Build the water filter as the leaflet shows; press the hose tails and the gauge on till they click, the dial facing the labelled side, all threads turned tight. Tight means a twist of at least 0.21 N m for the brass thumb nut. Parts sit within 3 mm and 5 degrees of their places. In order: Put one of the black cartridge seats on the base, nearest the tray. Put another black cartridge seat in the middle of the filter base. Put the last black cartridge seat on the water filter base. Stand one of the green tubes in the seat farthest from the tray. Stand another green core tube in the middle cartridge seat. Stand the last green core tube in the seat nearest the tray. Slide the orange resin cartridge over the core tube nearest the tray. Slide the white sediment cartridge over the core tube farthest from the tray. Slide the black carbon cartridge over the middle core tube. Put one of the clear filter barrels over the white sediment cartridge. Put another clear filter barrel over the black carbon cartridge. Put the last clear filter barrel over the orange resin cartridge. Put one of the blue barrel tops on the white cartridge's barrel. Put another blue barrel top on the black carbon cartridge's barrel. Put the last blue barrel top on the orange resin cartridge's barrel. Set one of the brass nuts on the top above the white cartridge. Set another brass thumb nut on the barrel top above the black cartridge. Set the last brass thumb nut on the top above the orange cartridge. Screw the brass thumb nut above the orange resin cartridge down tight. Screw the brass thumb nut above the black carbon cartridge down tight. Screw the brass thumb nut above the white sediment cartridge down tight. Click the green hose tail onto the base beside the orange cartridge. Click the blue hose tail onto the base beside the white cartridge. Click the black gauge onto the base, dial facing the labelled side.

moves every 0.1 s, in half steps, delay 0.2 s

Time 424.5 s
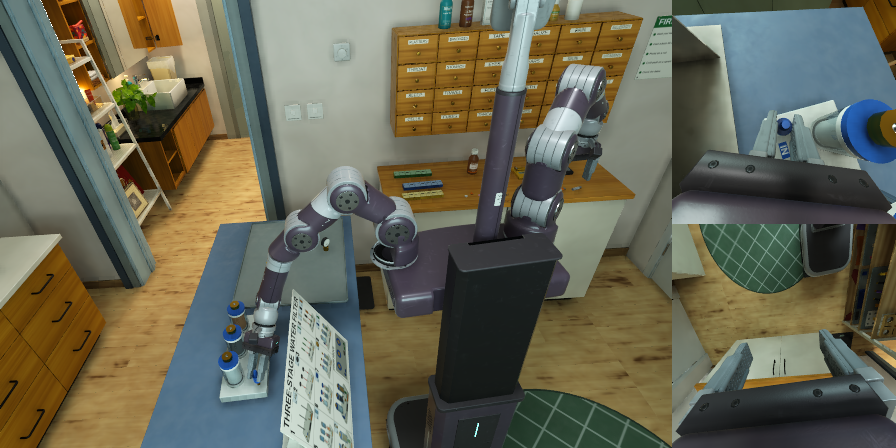C536 R679673533500600500401500489094e647583490 L424760420479579442406500534021e474651456

L507498500
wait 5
L506502501
L503508505
L505510504
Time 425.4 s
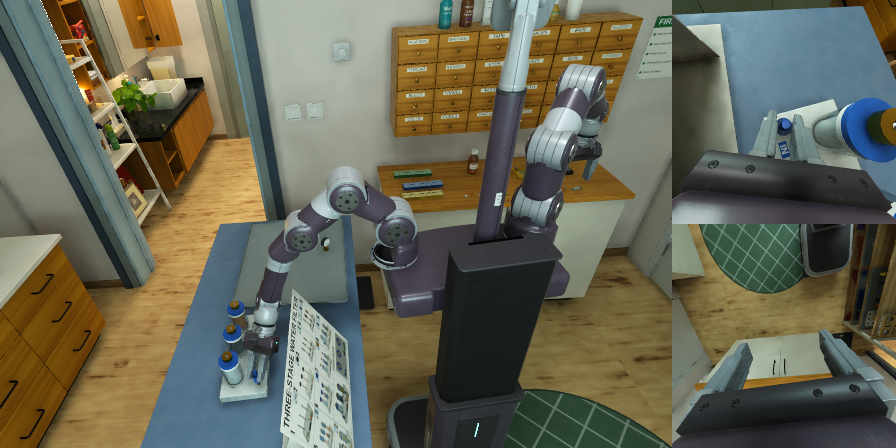C536 R679673533500600500401500489094e647583490 L423760420479579442406500534021e474651456

L506510501
L507512500
L507510500
L507504500
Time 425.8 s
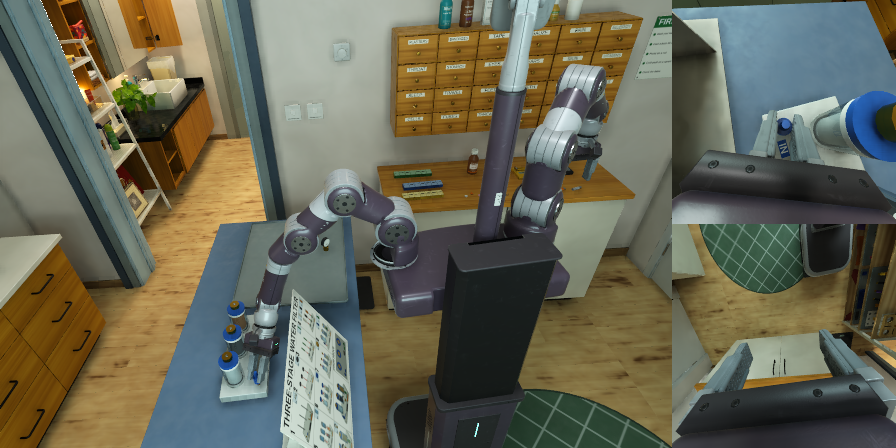C536 R679673533500600500401500489094e647583490 L423763421479579442406500534021e473654456

hold
hold
L507502500
L507508500
L507512500
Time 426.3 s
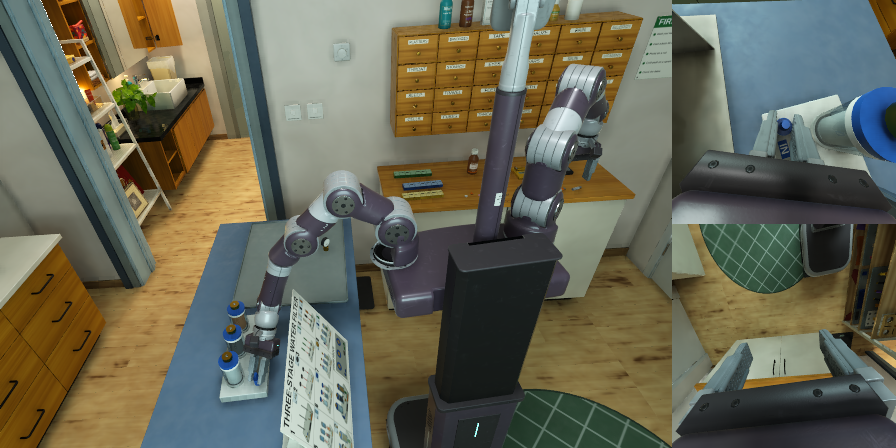C536 R679673533500600500401500489094e647583490 L423764421479579442406500534021e473656456

L507512500
L507512500
L507518500
hold
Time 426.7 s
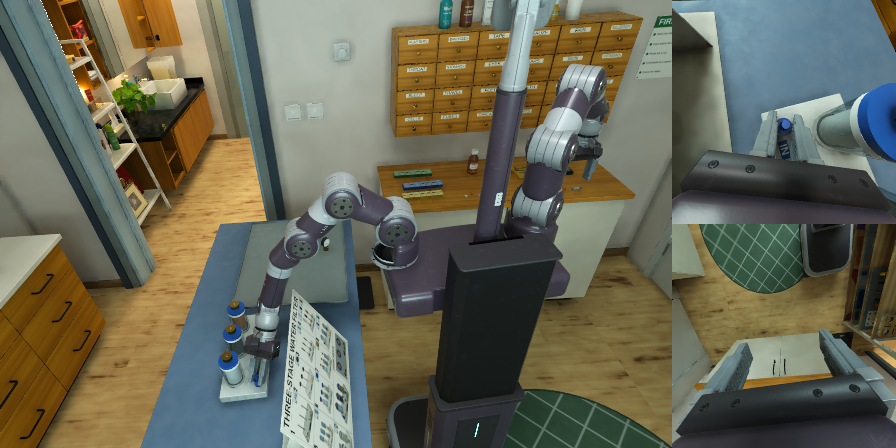C536 R679673533500600500401500489094e647583490 L423766421479578441406500534021e473658457

hold
hold
hold
L507516500
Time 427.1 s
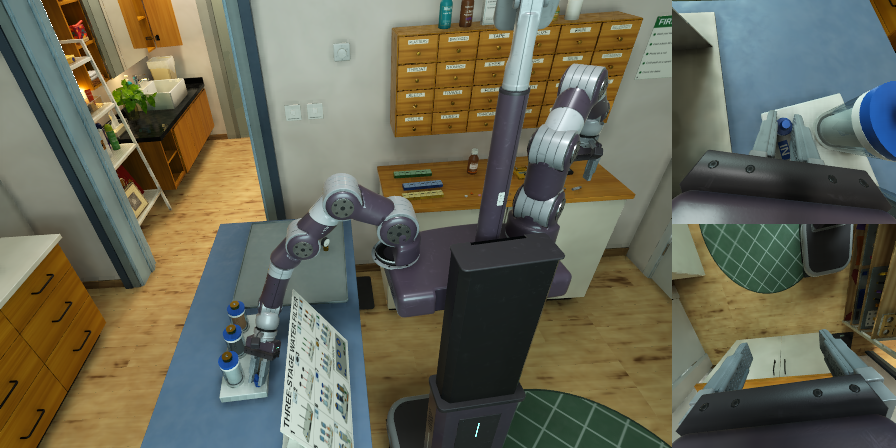C536 R679673533500600500401500489094e647583490 L423767421479578441406500534022e473659457

L507518500
hold
hold
hold
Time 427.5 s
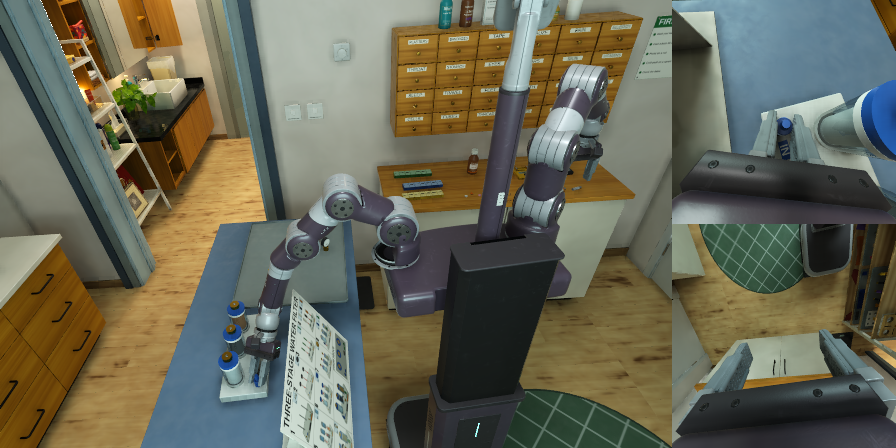C536 R679673533500600500401500489094e647583490 L423767421479578441406500534022e473659457

hold
hold
L507506500
L507500500
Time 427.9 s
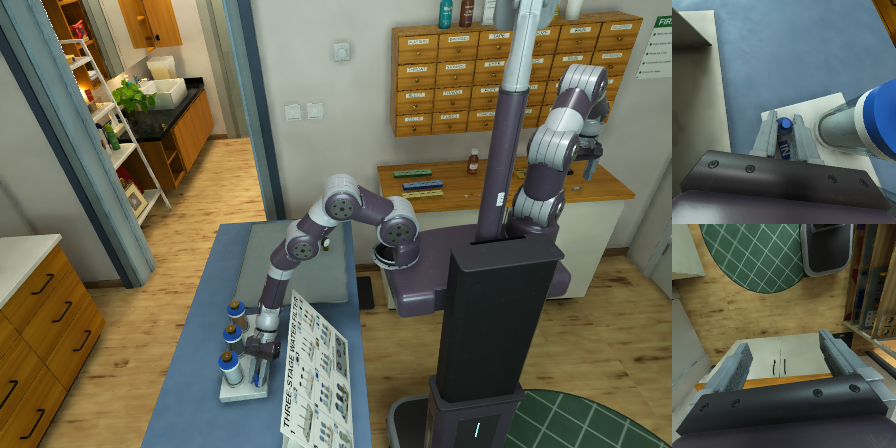C536 R679673533500600500401500489094e647583490 L423767421479578441406500534021e473659457

L507498500
L507494500
hold
hold
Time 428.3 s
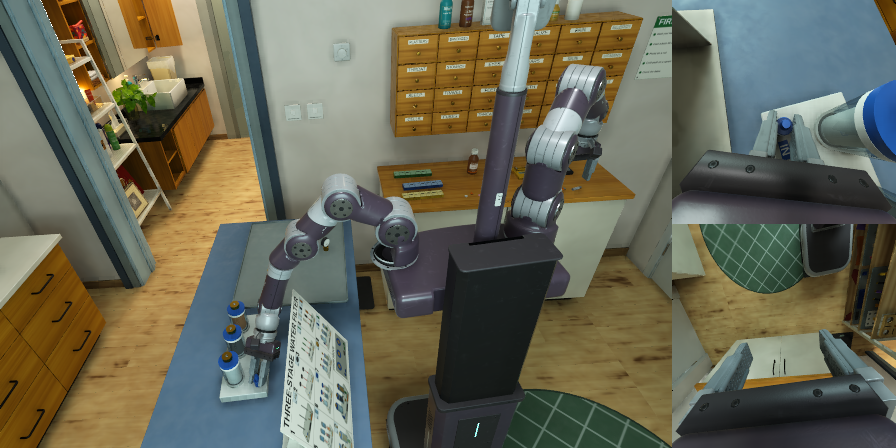C536 R679673533500600500401500489094e647583490 L423767421479578441406501534021e473658456

hold
hold
L506494501500500500510
L506494501498500501508
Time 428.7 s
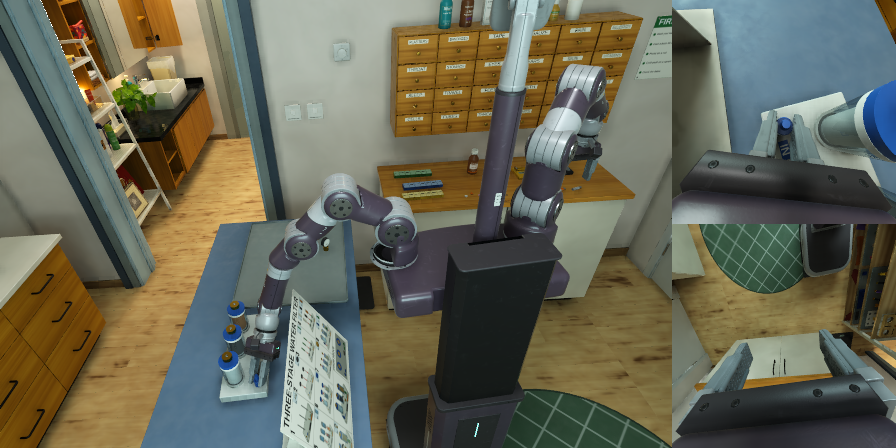C536 R679673533500600500401500489094e647583490 L423767421479579442406500534021e473658456

hold
L509498499500500500500
L508490497
L506478498
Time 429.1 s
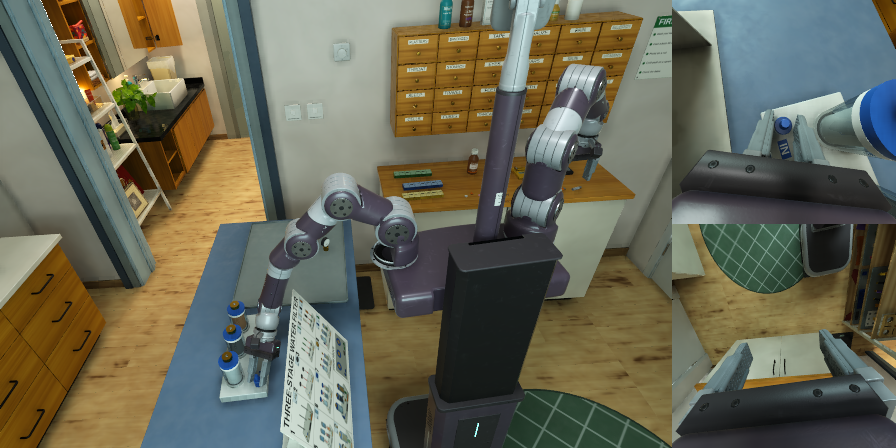C536 R679673533500600500401500489094e647583490 L423767421479578441406500534029e473658457

L507472500
L507474500
L507482500
hold
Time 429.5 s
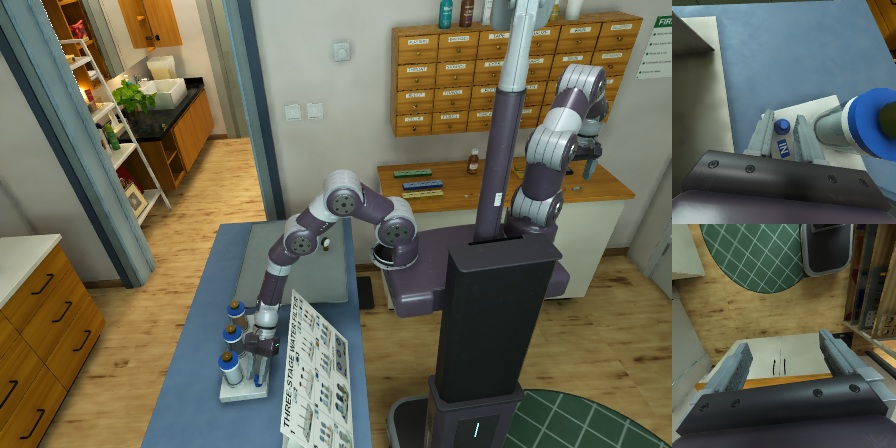C536 R679673533500600500401500489094e647583490 L423762421479578442406500534029e473653457

hold
hold
L508498497500500500470
hold
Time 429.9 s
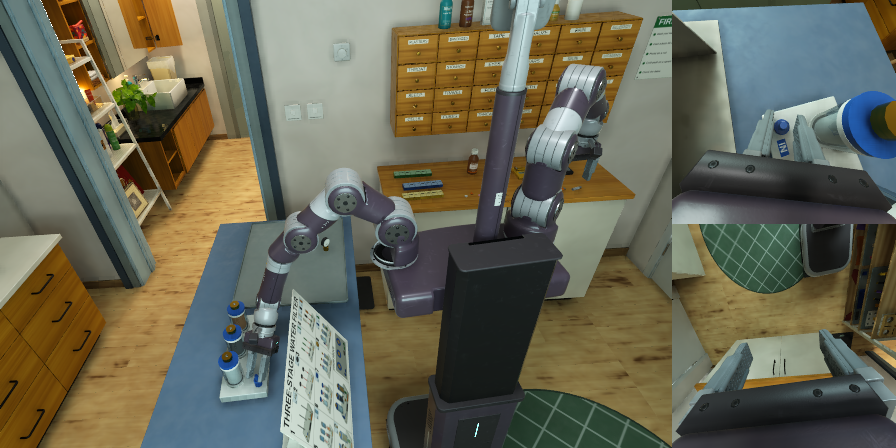C536 R679673533500600500401500489094e647583490 L423761421479578442406500534029e473652457

hold
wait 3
L507494500
hold
L507492500
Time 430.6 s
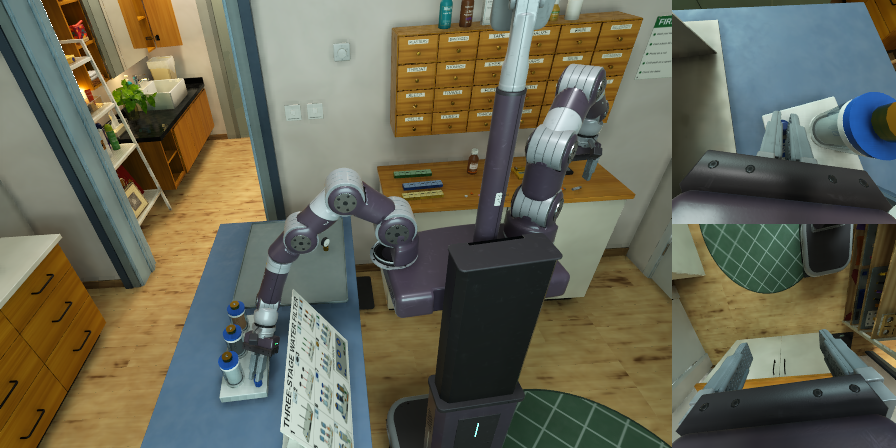C536 R679673533500600500401500489094e647583490 L423762421479579442406500534011e473652456

hold
hold
L507492500498500501510
L507492500498500501509
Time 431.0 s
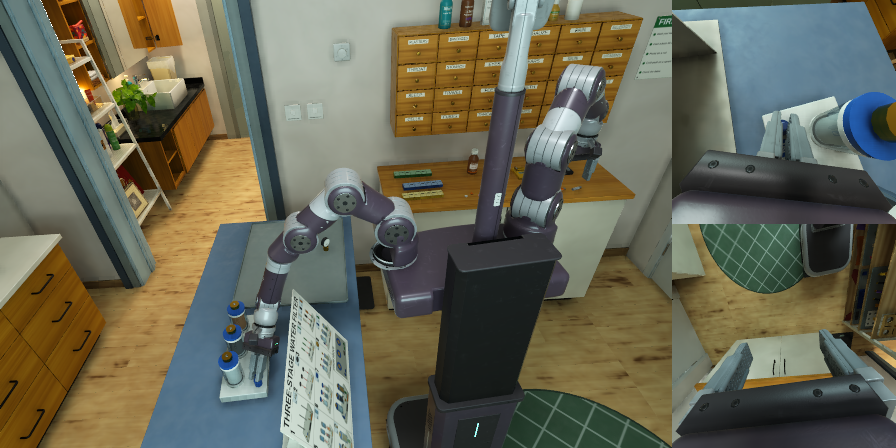C536 R679673533500600500401500489094e647583490 L423762421479579442406500534011e474652456

hold
hold
L504486499
L506460501
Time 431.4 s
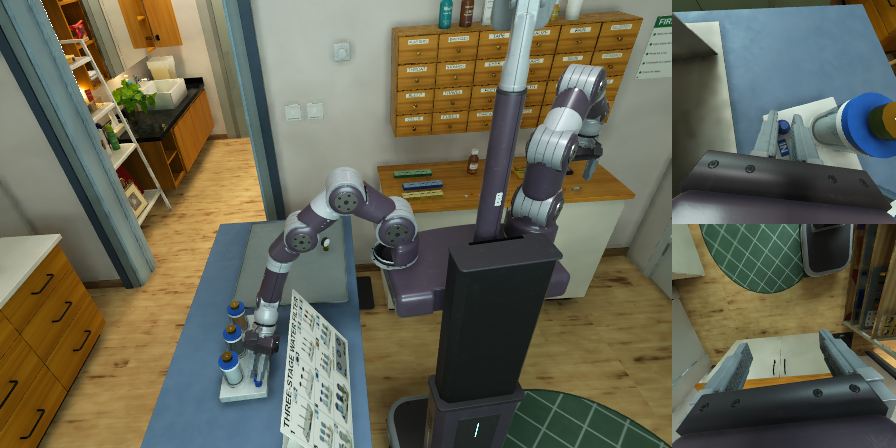C536 R679673533500600500401500489094e647583490 L423761421479578442406500534020e474652457

L508444511
L508444529
L507456551e484494529
L504472578
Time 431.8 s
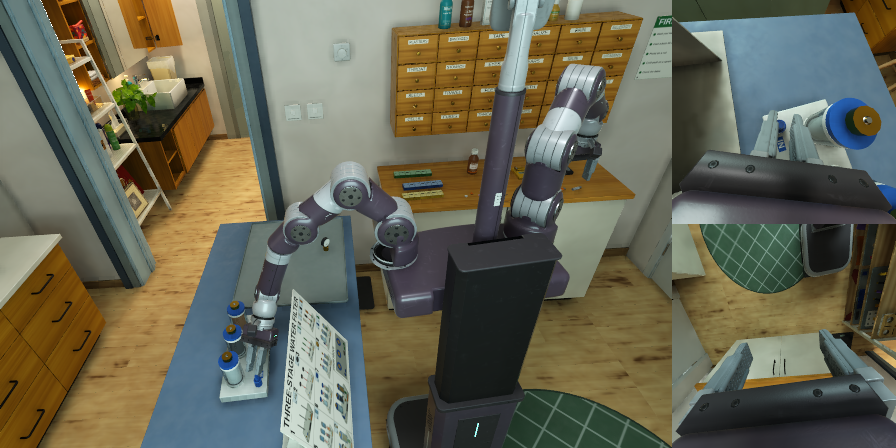C536 R679673533500600500401500489094e647583490 L423751424478578442406500535020e475643459

L504486598
L502490606
L505492610
L506492609
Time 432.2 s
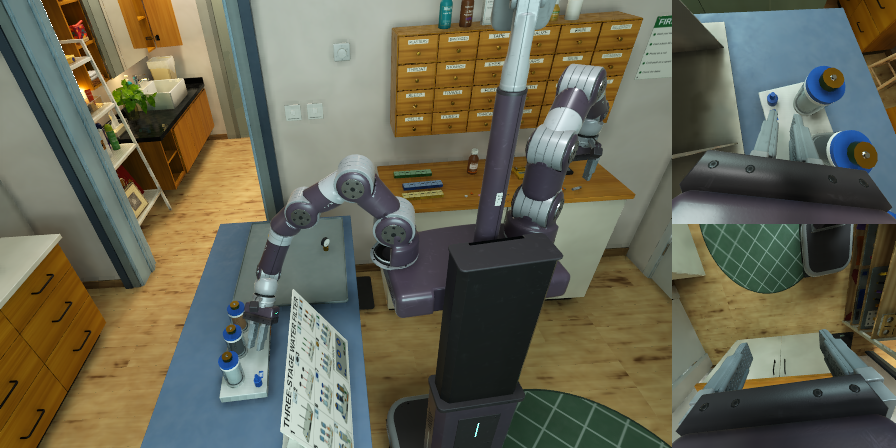C536 R679673533500600500401500489094e647583490 L422747446479578441406500534020e476640471

L509492609504498499500
L515494607506494498500
L524498609508490497500
L531502608512484496500
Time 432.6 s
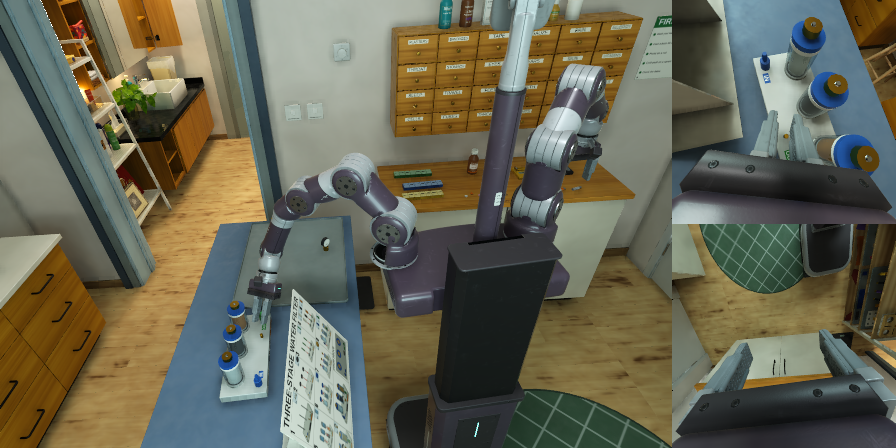C536 R679673533500600500401500489094e647583490 L423745466480579442405500532020e476640484

Re460484475 L540504607517478496529e474528550
Re459484473 L549506603519472496500e469518549
Re459484473 L554506599519470496500e471518545
Re461486476 L554506599522468496500e475520540
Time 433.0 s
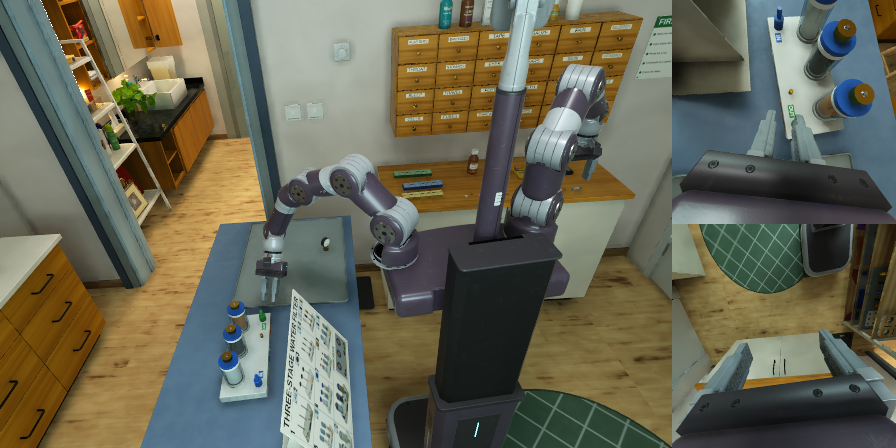C536 R679673534500600500401500489094e647583490 L430746489490584447402499517049e476639497

L554508599523468498500e484526533
L553508598522468499500e493534527
L554506599522468499500e494536526
Re461484476 L554506599523468501500e494532526
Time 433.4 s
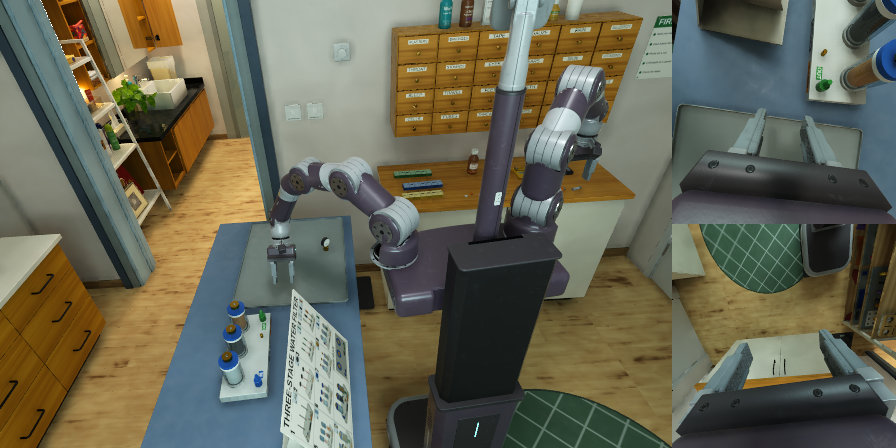C536 R679673534500600500401500489094e647584490 L440747510502591459400499494049e478638506

L551506599522468504500e497532524
L550506597522468504500
L549506600521468505500
L548506598520470508500
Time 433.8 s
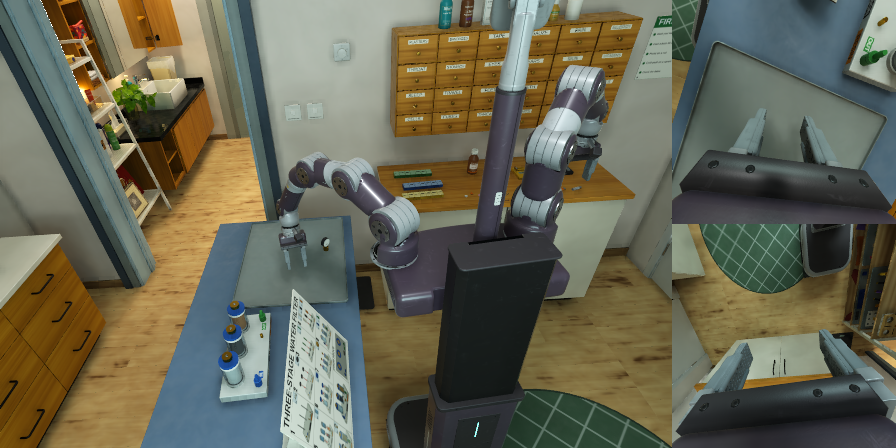C536 R679673534500600500401500489094e647584490 L450749532507596474404499471049e482638514

L549506600520468508500
L548504598520468508500
L547504599521468509500
L547504597520468510500
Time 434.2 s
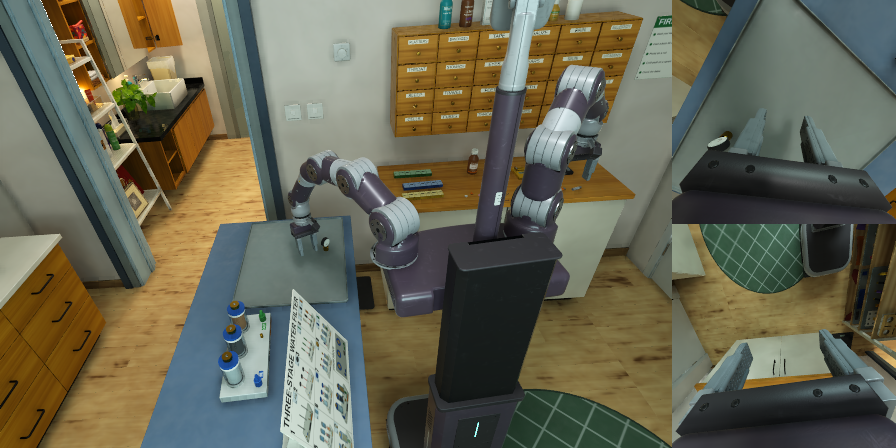C536 R679673534500600500401500489094e647584490 L459750553505599489414499449049e490641521

L546504595518470512500
L544504592515470511500
L539508578513474511500
L532514558511480509500
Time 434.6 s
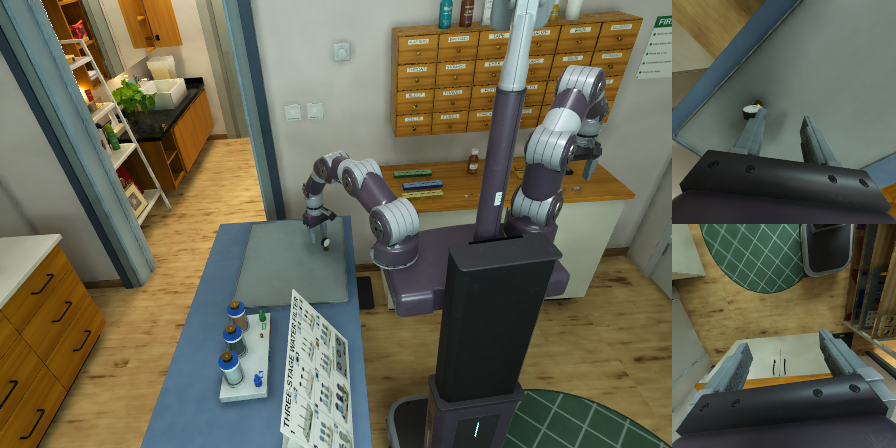C536 R679673534500600500401500489094e647584490 L467750574498600501428499431049e498646527

L521522536507486507500
L512528516
L507524503503498500500
hold
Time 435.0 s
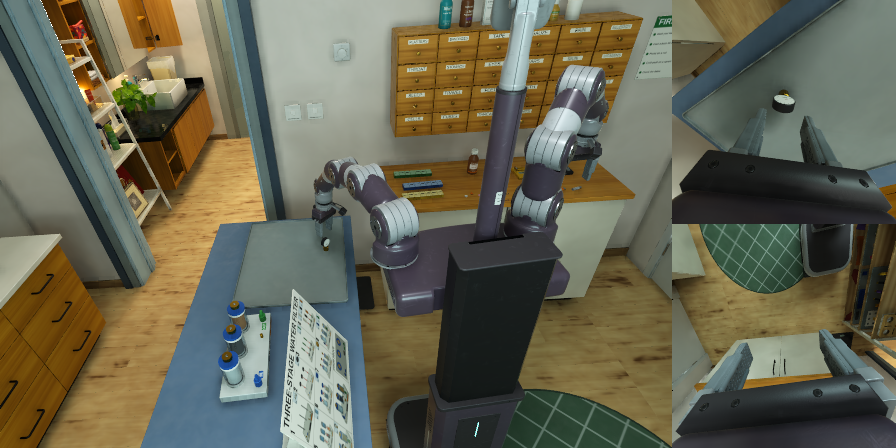C536 R679673534500600500401500489094e647584489 L471755584493600505435499424049e503655530

L507502495
hold
hold
hold
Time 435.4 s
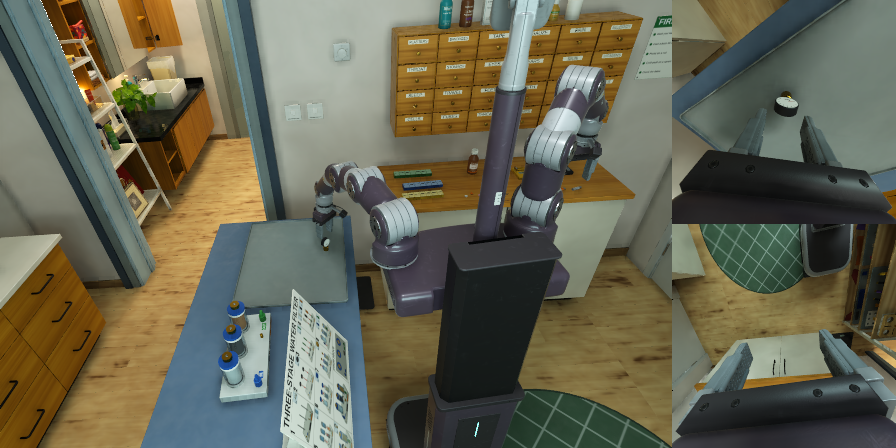C536 R679673533500600500401500489094e647584490 L471756584493600506435500424049e503656530

hold
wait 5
L504498492
hold
L505498494
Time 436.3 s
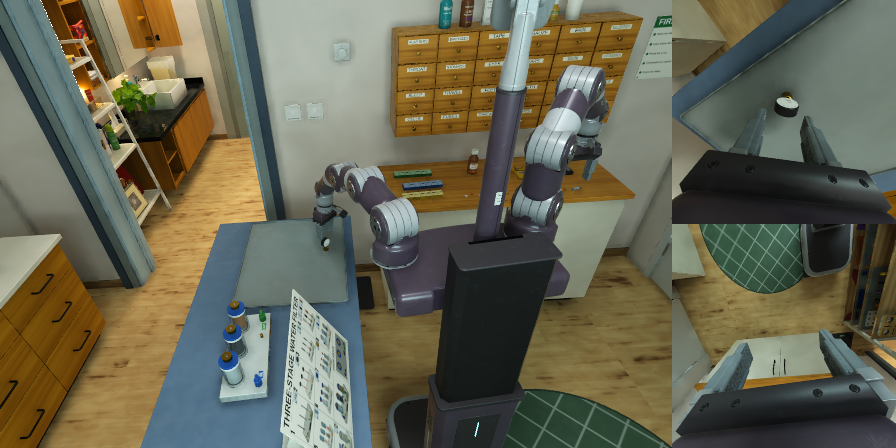C536 R679673534500600500401500489094e647584490 L471757584493600506435500424049e503656530

hold
hold
L506514491501502502500
L506530488501504502500
L506540491
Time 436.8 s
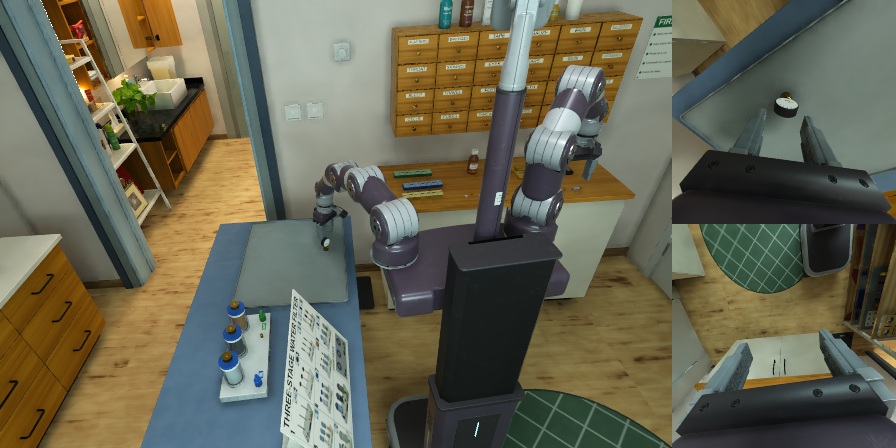C536 R679673534500600500401500489094e647584490 L472759583493600506435500424049e503656530

L505540494500502500500
L505536494
L505524494
L504512492
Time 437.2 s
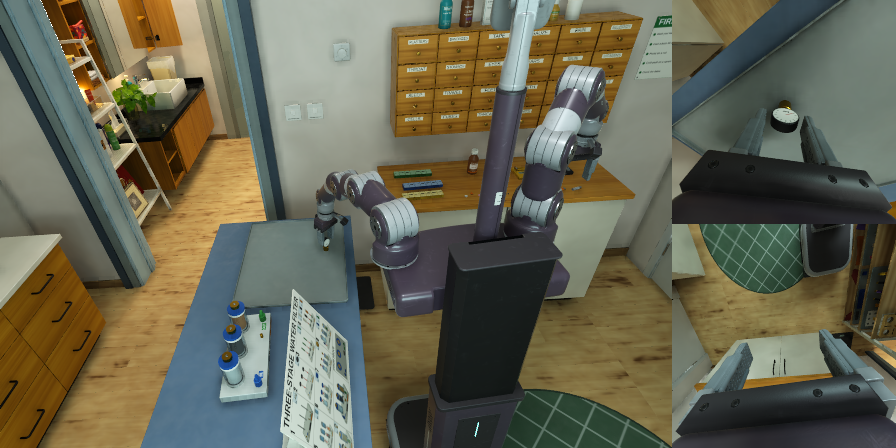C536 R679673534500600500401500489094e647584490 L472766583493600506434500425049e503665529

hold
hold
L507496493500500500460
L507498493498500501460
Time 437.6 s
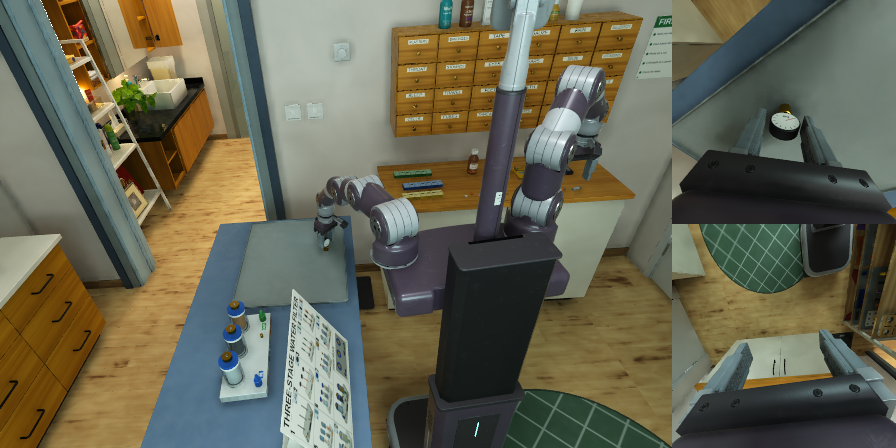C536 R679673534500600500401500489094e647584490 L472768583493600506434500425049e503668529

L504498492500500503461
hold
hold
L505498494500498500500
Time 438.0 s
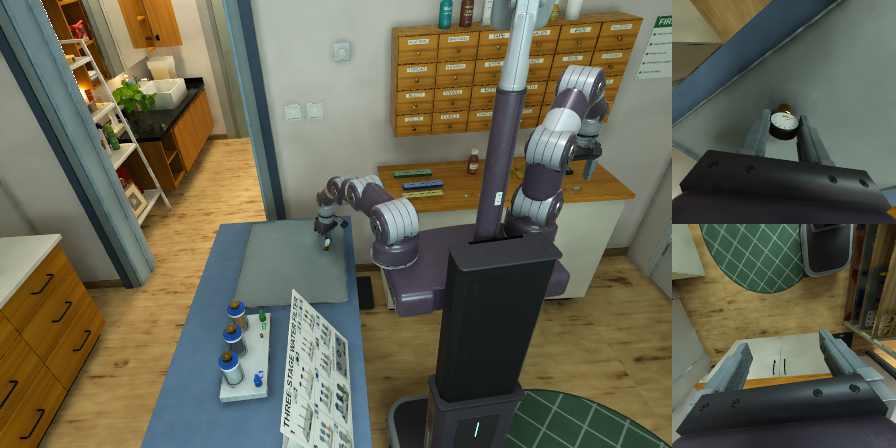C536 R679673534500600500401500489094e647584490 L472768583492600506433499425038e503668529

hold
hold
L503474490
L501452484
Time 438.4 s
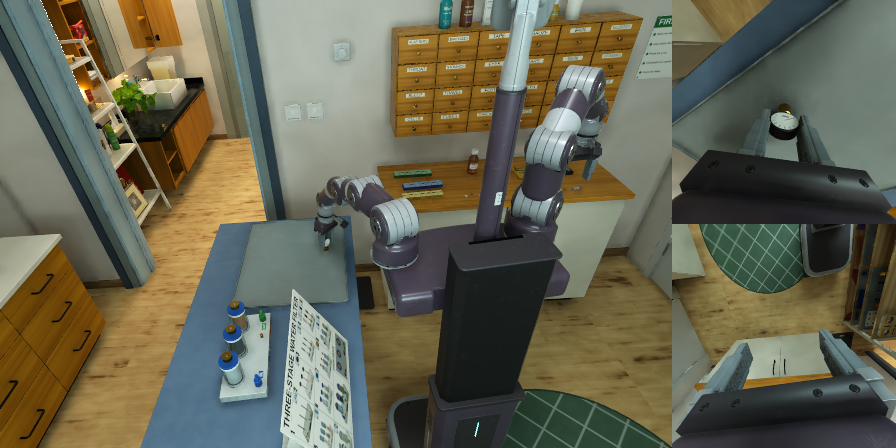C536 R679673533500600500401500489094e647584490 L472768583493600506434499425038e503668529

L493446470500496500500
L484456450500490500500
L472468427500484500500
L464478408498482501500
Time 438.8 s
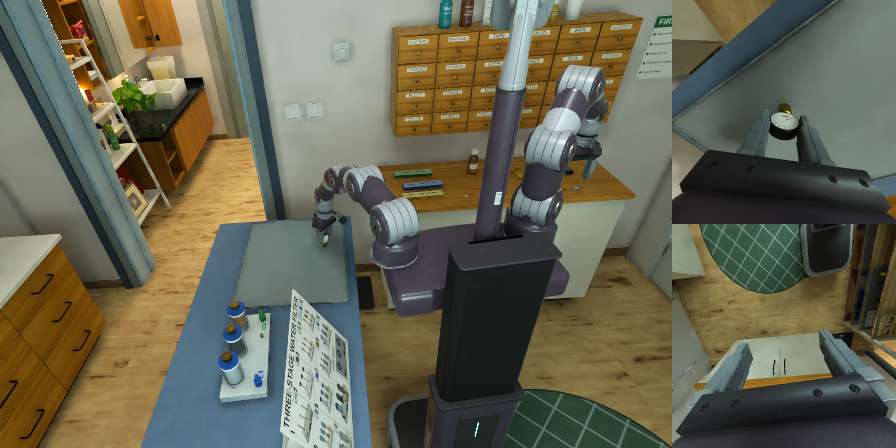C536 R679673534500600500401500489094e647584490 L469758576492599507438501422038e501652528

L459484399497480500500
L459486399497480500500
L461486397498480501500
L461484397498480501500
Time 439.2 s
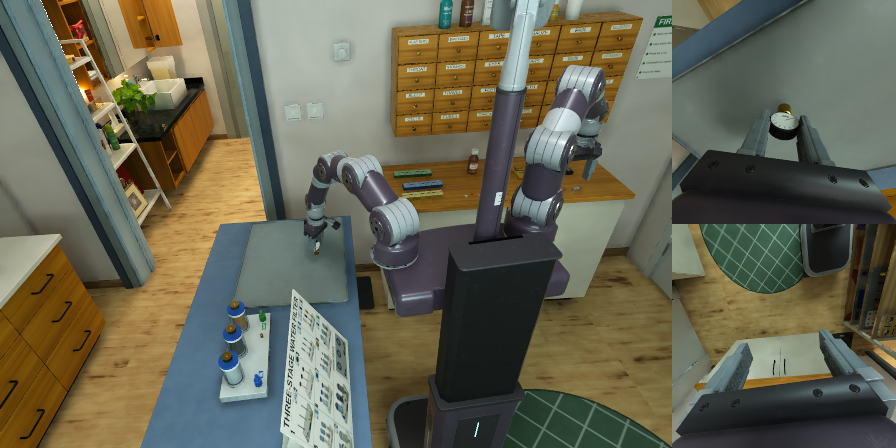C536 R679673533500600500401500489094e647584490 L461755558492600506448501415038e493640520

L459484399498480501500
L458484397496478501500
L460486396496478501500
L461486397498480501500
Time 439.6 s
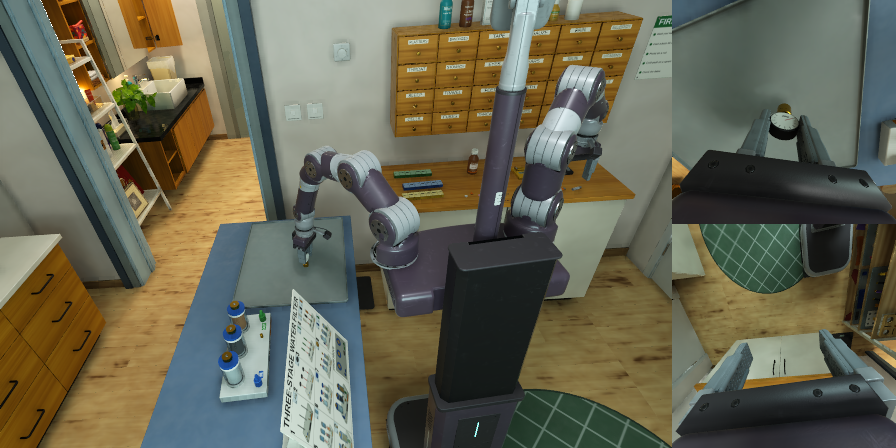C536 R679673533500600500401500489094e647584490 L450752534492600504463501407038e485632510

L461486397498480501500
L459484399498480501500
L461484397497480502500
L460484396497478502500
